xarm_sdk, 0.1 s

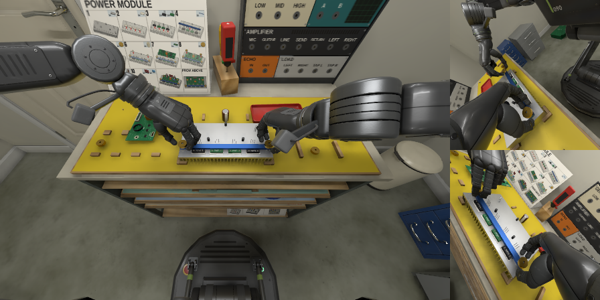R 414 -120 77, 1 0 -100, 90 43 0, 29, tips 15 25 124, 24 69 125, 6 69 125, -10 40 66, -21 39 59. L 416 120 76, 0 0 -100, 21 98 0, 29, tips 15 -25 124, 24 -69 125, 6 -68 125, -10 -40 66, -21 -39 59. Base. Head 0 45. Camera 178 0 412, 54 0 -84, 0 -100 0
right.set_servo_cartesian([414.0, -120.2, 76.9, 179.8, 0.2, 115.7])
right.set_gripper_position(257)
right.move_thumb(14.6, 24.9, 124.1)
right.move_index(23.7, 68.7, 125.3)
right.move_middle(6.1, 69.0, 124.9)
right.move_ring(-9.9, 40.5, 66.2)
right.move_little(-21.1, 39.2, 59.4)
left.set_servo_cartesian([416.1, 119.6, 76.0, -179.9, 0.0, 167.9])
left.set_gripper_position(255)
left.move_thumb(15.2, -25.0, 124.4)
left.move_index(23.7, -69.1, 125.4)
left.move_middle(6.1, -68.4, 125.1)
left.move_ring(-9.9, -40.2, 65.8)
left.move_little(-21.4, -38.7, 59.1)
base.move(0.0, 0.0, 0.0)
head.move(0.0, 45.0)

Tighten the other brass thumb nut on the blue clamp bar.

right.set_servo_cartesian([414.5, -120.5, 76.9, 179.8, 0.2, 115.7])
right.set_gripper_position(256)
right.move_thumb(14.4, 24.6, 124.1)
right.move_index(23.7, 68.5, 125.2)
right.move_middle(6.2, 69.3, 125.4)
right.move_ring(-10.0, 40.6, 65.3)
right.move_little(-20.8, 39.2, 59.5)
left.set_servo_cartesian([416.0, 119.3, 75.8, -179.9, 0.1, 167.8])
left.move_thumb(15.6, -25.1, 124.4)
left.move_index(23.7, -69.4, 125.4)
left.move_middle(5.6, -68.6, 125.1)
left.move_ring(-9.9, -40.1, 65.8)
left.move_little(-21.2, -38.7, 59.1)
base.move(0.1, -0.1, 0.0)
